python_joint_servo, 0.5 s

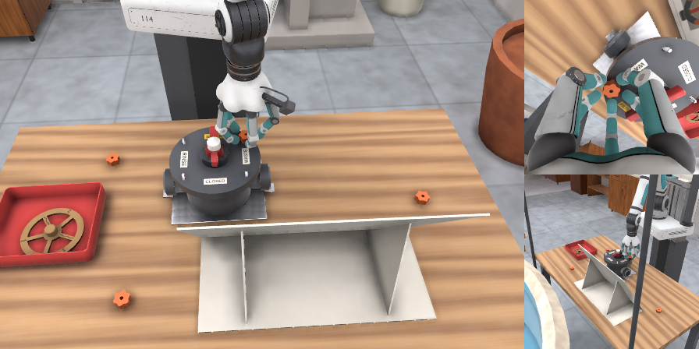R joints -34 17 134 0 29 116, 365 210 132, 0 0 -100, 14 -99 0, 36, tips 0 -26 146, 25 -8 147, 15 21 147, -15 21 147, -25 -8 147. Torso joints 726. Camera 969 345 724, -64 -11 -76, -17 99 1
arm.servo_j([-0.601, 0.295, 2.344, 0.002, 0.502, 2.032])
arm.gripper.move(0.036)
arm.move_thumb(0.000, -0.026, 0.146)
arm.move_index(0.025, -0.008, 0.147)
arm.move_middle(0.015, 0.021, 0.147)
arm.move_ring(-0.015, 0.021, 0.147)
arm.move_little(-0.025, -0.008, 0.147)
torso.move(0.726)

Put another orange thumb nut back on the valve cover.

arm.servo_j([-0.453, 0.234, 2.217, 0.001, 0.689, 1.372])
arm.gripper.move(0.040)
arm.move_thumb(0.000, -0.028, 0.147)
arm.move_index(0.027, -0.008, 0.147)
arm.move_middle(0.016, 0.023, 0.147)
arm.move_ring(-0.015, 0.022, 0.146)
arm.move_little(-0.026, -0.009, 0.147)
